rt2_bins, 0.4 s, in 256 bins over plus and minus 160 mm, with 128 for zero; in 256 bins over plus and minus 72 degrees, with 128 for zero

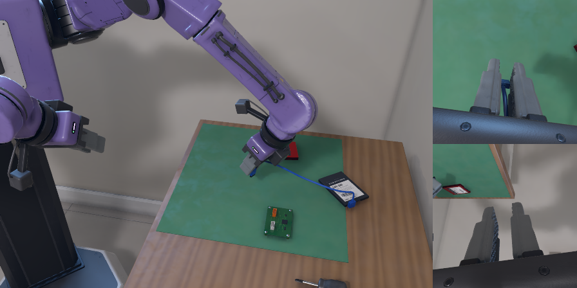R 357 154 229, -31 62 -72, -74 -63 -22, 19. L 423 471 84, -45 -10 -89, -21 98 0, 15. Camera 989 17 669, -68 44 -59, 54 84 0

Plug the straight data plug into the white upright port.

0 128 128 128 128 128 128 204 134 125 127 127 129 147 242
